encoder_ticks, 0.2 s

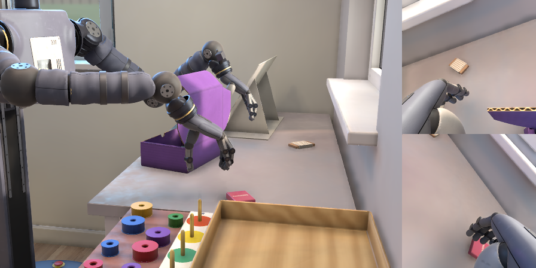R joints 76 25 -78 64 80 -52 -7, 693 -91 77, 0 0 -100, 73 69 0, 66, tips 15 6 124, 21 87 126, 4 87 126, -12 88 121, -27 89 109. L joints 33 37 -6 99 34 -97 43, 579 360 112, -2 -28 -96, -87 -47 16, 96, tips 15 10 124, 21 -103 125, 4 -103 125, -12 -104 122, -28 -103 103. Torso joints 634. Base. Camera 1200 -1143 436, -43 87 -24, 89 45 0
2909,2333,1156,2775,2959,1453,1965,66,15,6,124,21,87,126,4,87,126,-12,88,121,-27,89,109,2419,2466,1982,3180,2430,944,2537,96,15,10,124,21,-103,125,4,-103,125,-12,-104,122,-28,-103,103,634,0,0,2048

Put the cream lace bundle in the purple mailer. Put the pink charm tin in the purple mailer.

2909,2331,1157,2772,2961,1453,1963,66,15,6,124,21,87,126,4,87,126,-12,89,121,-27,91,109,2494,2446,1914,3056,2309,974,2577,96,15,9,124,21,-102,125,4,-104,125,-12,-104,122,-28,-104,103,634,0,0,2048
